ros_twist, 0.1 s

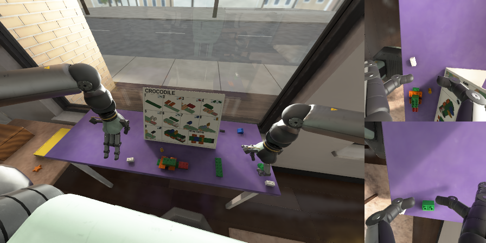R 441 -272 41, -8 -1 -100, 97 23 -8, 38, tips 0 -29 129, 23 102 130, 0 27 130, -23 103 129. L 395 360 132, 0 1 -100, 100 6 0, 43, tips 0 31 129, 23 -100 132, 0 -30 131, -23 -99 132. Base. Camera 132 17 609, 66 15 -73, 21 -98 0

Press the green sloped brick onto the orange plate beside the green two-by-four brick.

right_twist: {linear: {x: 0.034, y: -0.114, z: -0.018}, angular: {x: 0.00, y: 0.02, z: -0.16}}
right_gripper: {position: 0.037}
right_thumb: {thumb_x: 0.000, thumb_y: 0.000, thumb_z: 0.000}
right_index: {index_x: 0.000, index_y: 0.000, index_z: 0.000}
right_middle: {middle_x: 0.000, middle_y: 0.000, middle_z: 0.000}
right_ring: {ring_x: 0.000, ring_y: 0.000, ring_z: 0.000}
left_twist: {linear: {x: 0.000, y: 0.000, z: 0.000}, angular: {x: 0.00, y: 0.00, z: 0.00}}
left_gripper: {position: 0.043}
left_thumb: {thumb_x: 0.000, thumb_y: 0.000, thumb_z: 0.000}
left_index: {index_x: 0.000, index_y: 0.000, index_z: 0.000}
left_middle: {middle_x: 0.000, middle_y: 0.000, middle_z: 0.000}
left_ring: {ring_x: 0.000, ring_y: 0.000, ring_z: 0.000}
cmd_vel: {linear: {x: 0.000, y: 0.000}, angular: {z: 0.00}}
